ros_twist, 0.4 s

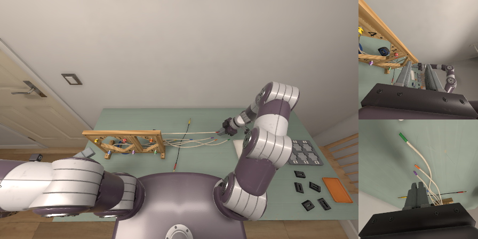R 436 -263 97, 8 42 -90, -99 17 0, 5. L 206 350 345, 73 -67 -12, -25 -43 87, 36. Base. Head 0 54. Camera 14 1 828, 59 0 -81, 0 -100 0

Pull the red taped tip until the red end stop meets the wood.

right_twist: {linear: {x: -0.004, y: 0.021, z: -0.010}, angular: {x: 0.01, y: -0.01, z: 0.00}}
right_gripper: {position: 0.000}
left_twist: {linear: {x: 0.000, y: -0.001, z: 0.000}, angular: {x: 0.00, y: 0.00, z: 0.00}}
left_gripper: {position: 0.036}
cmd_vel: {linear: {x: 0.000, y: 0.000}, angular: {z: 0.000}}
head: {pan: 0.00, tilt: 0.00}
